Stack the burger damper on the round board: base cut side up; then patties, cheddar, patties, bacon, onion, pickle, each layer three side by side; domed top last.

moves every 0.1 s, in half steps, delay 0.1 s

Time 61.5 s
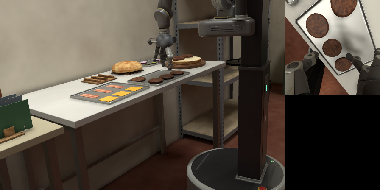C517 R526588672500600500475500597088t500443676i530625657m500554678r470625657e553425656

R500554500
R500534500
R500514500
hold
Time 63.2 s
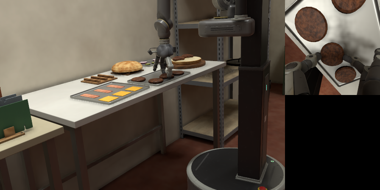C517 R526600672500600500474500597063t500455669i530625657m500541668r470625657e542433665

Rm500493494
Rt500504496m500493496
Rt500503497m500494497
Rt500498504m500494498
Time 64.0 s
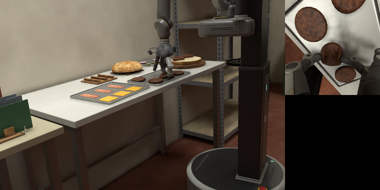C517 R526600672500600500474500597054t500455667i530625657m500533660r470625657e542433665

Rm500494499
Rt500504498m500498499
Rt500510493i500497502m500495498r500498502
Rt500513491i500493506m500490496r500494505
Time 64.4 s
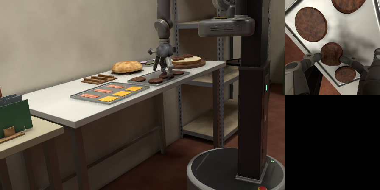C517 R526600672500600500474500597052t500456667i530624657m500531660r470625657e542433665

Rt500513492i500492506m500488495r500493506
Ri500492506r500492506
R500502500t500506497i500492506m500492498r500492506
Rt500504497i500492505r500492506
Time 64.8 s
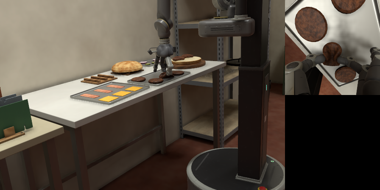C517 R526600672500600500474500597032t500468658i530615664m500523656r470616664e542433665

Rt500508497i500492505m500490499r500492505
R500504500t500507498i500492505r500492505
Rt500506499i500492505r500492505
R500506500503500499500t500506499i500492505m500493499r500492505
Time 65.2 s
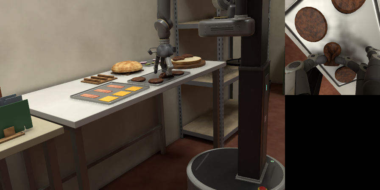C517 R526600672500600500474500597020t500473656i530605671m500516656r470606671e542433665

R500506500t500506499i500491504
R500508500503500502500t500506499i500493503m500494500
R499508502503500502500t500506499m500494500
R500508500504500500500t500506499m500494500
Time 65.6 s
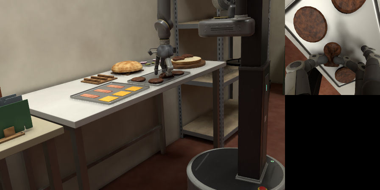C517 R526601672499600502474498597013t500476656i530595676m500512655r470600675e541434663

R500510500504500500500t500507499m500494499
R500512500504500500500t500507499m500494499
R501510503504500500500m500494499
R499510502504500500500t500506499m500494499
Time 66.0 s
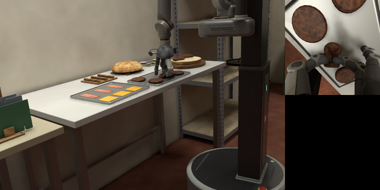C517 R526601671499600505474495597009t500478656i530595676m500510655r470600675e541435660

R500512500503500502500t500506499
Rt500506499m500493499
R500512504503500499500
R499512502503500499500t500506499
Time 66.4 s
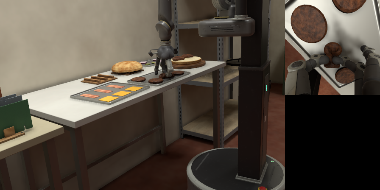C517 R526602671498600507474493596007t500479655i530595676m500509656r470600675e541435659

hold
hold
Rt500506499
hold
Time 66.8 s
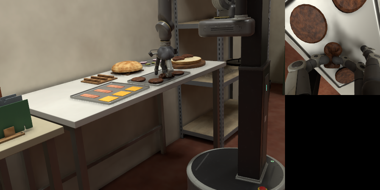C517 R526602671498600508474492596006t500480655i530595676m500509656r470599675e540435657

hold
Rm500493499
R501506503
R499504502
R499502502t500506499
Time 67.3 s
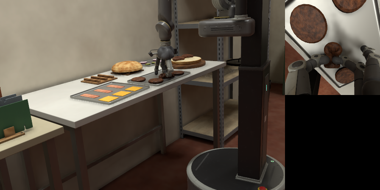C517 R526602671498600508474492596005t500480656i530595676m500509656r470599675e541435657

R499500502m500493498
R499498502t500507498m500492497
R499496502
R499490502
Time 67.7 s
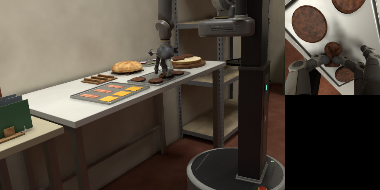C517 R526600671498600508474492596005t500481656i530595676m500509657r470599675e542434656

R501478503494500499500
R501466503488500498500t500506498m500491496
R500446504489500496500t500507498m500490496
R501428505492502498500m500490495
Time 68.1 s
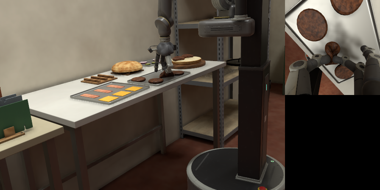C517 R526596672499600503474496597004t500482657i530595676m500509659r470599675e546430657

R507412508497504498500t500507497m500489494
R511404520500506500500t500507497
R515410538501510498500
R517426558501514498500t500507497m500489494
